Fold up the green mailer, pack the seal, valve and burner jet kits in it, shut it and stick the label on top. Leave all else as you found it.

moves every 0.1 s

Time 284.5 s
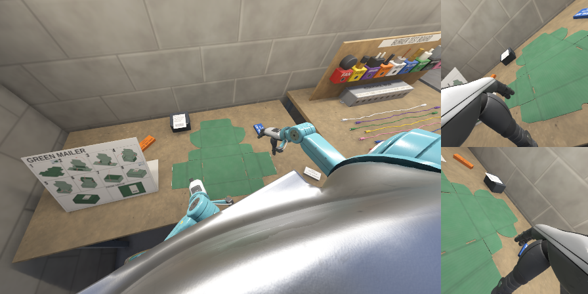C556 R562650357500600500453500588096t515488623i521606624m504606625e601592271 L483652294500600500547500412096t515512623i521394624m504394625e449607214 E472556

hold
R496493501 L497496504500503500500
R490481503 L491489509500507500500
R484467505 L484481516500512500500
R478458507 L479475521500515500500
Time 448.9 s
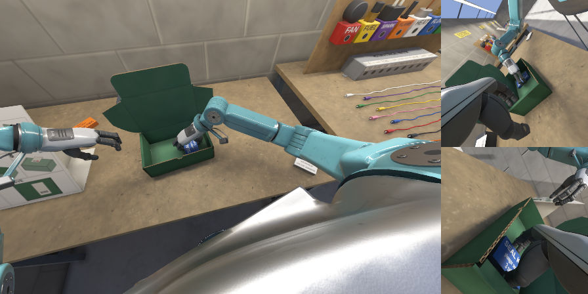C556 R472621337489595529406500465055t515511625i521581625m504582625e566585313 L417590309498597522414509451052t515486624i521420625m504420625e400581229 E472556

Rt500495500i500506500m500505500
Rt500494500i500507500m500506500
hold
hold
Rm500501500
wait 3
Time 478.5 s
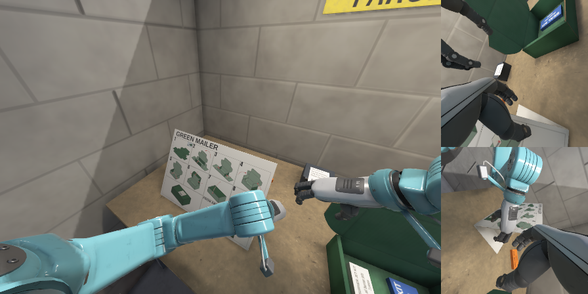C535 R564579302517595525416500555069t515505625i521589625m504588625e614574235 L535606309486595528411500454058t515490625i521417625m504416626e462600295 E526535

B500502502
B500503503
B501503503
B501503503
B501503504
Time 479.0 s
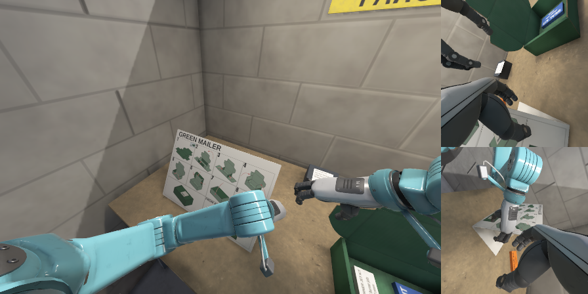C535 R564579302517595525416500555069t515505625i521589625m504588625e614574235 L535606308486595528411500454058t515490625i521417625m504416626e462600295 E526535

B500504504
B500504504
B501504504
B501504504
B501505505
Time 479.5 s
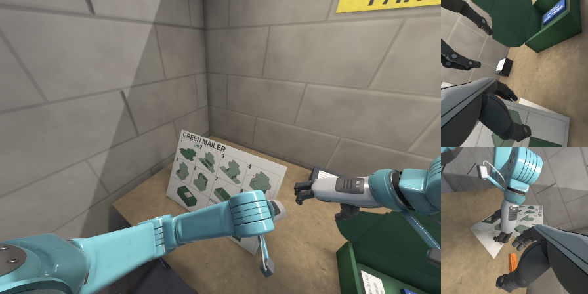C535 R564579302517595525416500555069t515505625i521589625m504588625e614574236 L535606309486595528411500454058t515490625i521417625m504416626e461600295 E526535

B501505505
B501505505
B501505505
B501505505
B501505505
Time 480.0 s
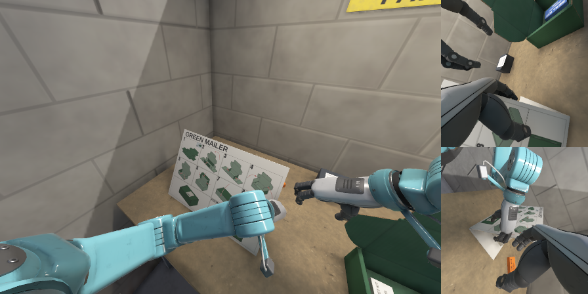C535 R564579302517595525416500555069t515505625i521589625m504588625e614574235 L535606308486595528411500454058t515490625i521417625m504416625e462600295 E526535

B501505505
B501505506
Lm500501500 B501505506
B501506505
B501506505
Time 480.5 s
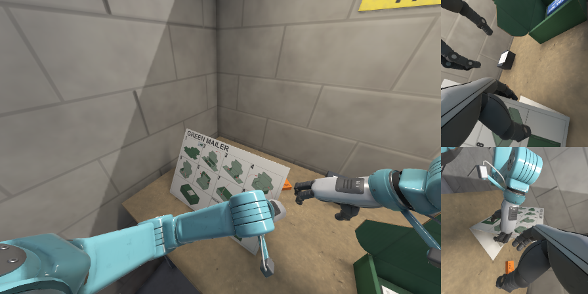C535 R564579302517595525416500555069t515505625i521589625m504588625e614574235 L535606308486595528411500454058t515490625i521417625m504416625e462600295 E526535

Lm499501499 B501505505
B501505505
B501505505
B501505505
B501504505
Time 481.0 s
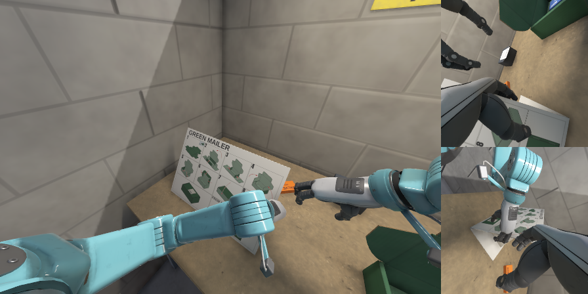C535 R564579302517595525416500555069t515505625i521589625m504588625e614574235 L535606308486595528411500454058t515490625i521417625m504417625e462600295 E526535

Lm500500501 B501504504
Lm500499501 B501504504
B500504504
B500504504
B501504504
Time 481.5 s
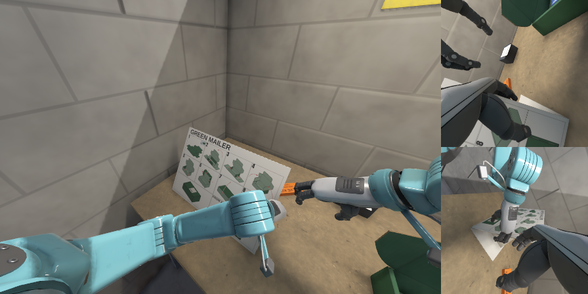C535 R564579302517595525416500555069t515505625i521589625m504588625e614574235 L535606308486595528411500454059t515490625i521417625m504416625e462600295 E526535

B501503503
B501503503
Lm500501500 B500502503
B500502502
B500502502
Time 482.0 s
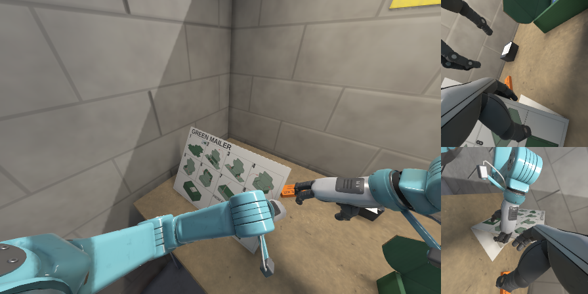C535 R564579302517595525416500555069t515505625i521589625m504588625e614574235 L535606308486595528411500454058t515490625i521417625m504416625e462600295 E526535

hold
B501501501
hold
hold
hold
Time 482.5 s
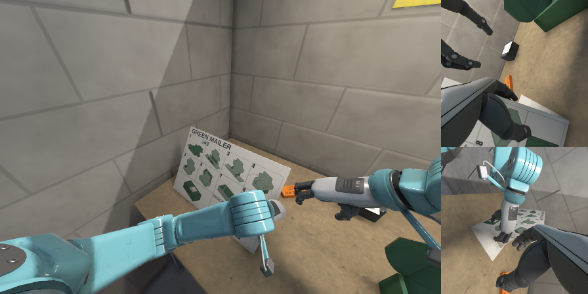C535 R564579302517595525416500555069t515505625i521589625m504588625e614574235 L535606308486595528411500454058t515490625i521417625m504417626e462600295 E526535

B500502501
B500503503
B501504505
B501506506
B501507507
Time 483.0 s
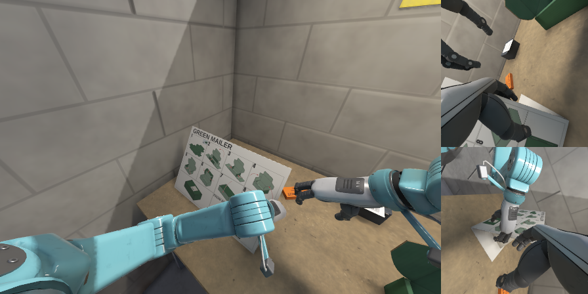C535 R564579302517595525416500555069t515505625i521589625m504588625e614574235 L535606308486595528411500454058t515490625i521417625m504417626e461600295 E526535

B501508508
B502509509
Lm500500499 B502509509
B502510510
B502510510
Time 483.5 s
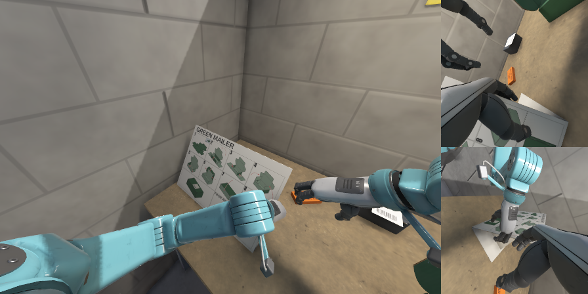C535 R564579302517595525416500555069t515505625i521589625m504588625e613574236 L535606308486595528411500454058t515490625i521417625m504417625e461600295 E526535

B502509510
B501509509
Lm500500501 B501508508
B501507507
B501506506
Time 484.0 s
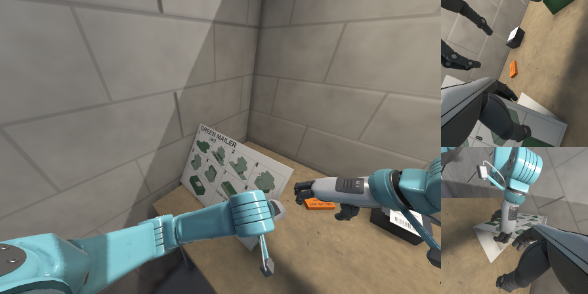C535 R564579302517595525416500555069t515505625i521589625m504588625e614574235 L535606308486595528411500454058t515490625i521417625m504416625e462600295 E526535

B501505505
hold
B501501501
hold
B500502502
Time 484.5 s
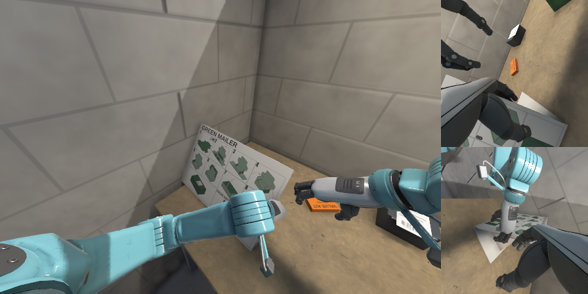C535 R564579302517595525416500555069t515505625i521589625m504588625e614574235 L535606308486595528411500454058t515490625i521417625m504416626e461600295 E526535

B500504504
Lm499501500 B501506506
B502507507
B502508508
Lm497505500 B501509509
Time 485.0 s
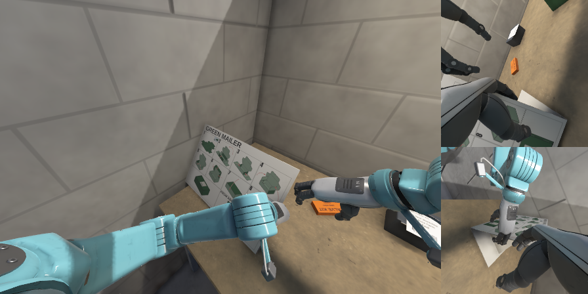C535 R564579302517595526416500555069t515505625i521589625m504588625e613574236 L536605307486594530410500457061t515490625i521417625m507412625e462600296 E526535

Lm497507500 B501509510
Lm495509500 B502510511
Lm493512501 B502510511
L496502505499499499500t500502500i500498500m490513501 B500499499
Rm499506501 Lm488517502
